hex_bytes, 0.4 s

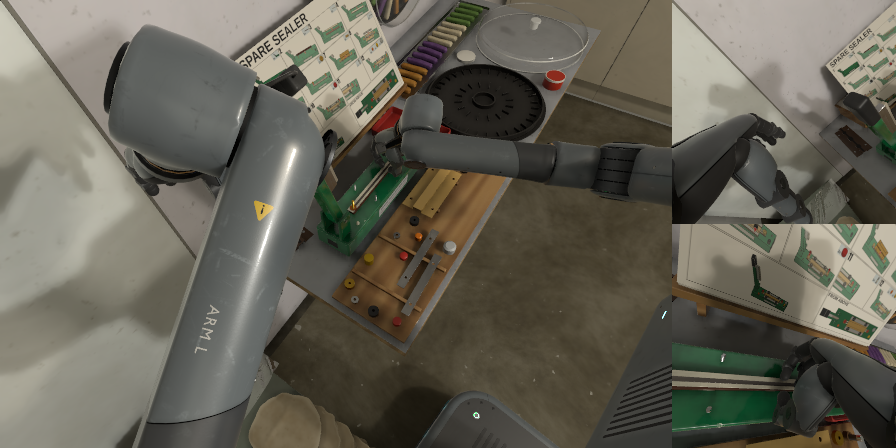R 74 735 646, 4 99 -16, -42 16 89, 6, tips 17 31 107, 25 62 109, 6 44 75, -13 40 66. L -173 349 281, 0 100 0, 74 0 -67, 96, tips 17 13 122, 29 -106 123, 6 -107 125, -18 -107 121. Base. Camera 1660, -6 83 56, 100 7 0

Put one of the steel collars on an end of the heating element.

90349F7BE7CF7EB706E078007E780080081A800800800800800800800800800800800800800000800800800800800800800800800800800800800800800
